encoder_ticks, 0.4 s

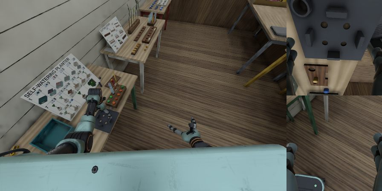R joints -57 12 137 0 -28 91, 306 -246 1040, 78 7 -63, 17 -98 10, 126, tips 0 -75 146, 12 74 147, -12 74 147. L joints 18 7 65 1 -96 67, 454 314 881, -23 9 -97, -34 -94 0, 126, tips 0 75 145, 12 -74 147, -12 -74 147. Torso joints 918. Base. Head -2 57. Camera 120 -4 1668, 54 -2 -84, -4 -100 0
1395,2188,3608,2045,1727,3084,126,0,-75,146,12,74,147,-12,74,147,2254,2125,2786,2057,957,2811,126,0,75,145,12,-74,147,-12,-74,147,918,0,0,2048,2020,2701

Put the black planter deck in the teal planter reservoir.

1395,2188,3608,2046,1727,3084,126,0,-75,146,12,74,147,-12,74,147,2253,2125,2772,2057,972,2811,126,0,75,145,12,-74,147,-12,-74,147,918,0,0,2048,2020,2701
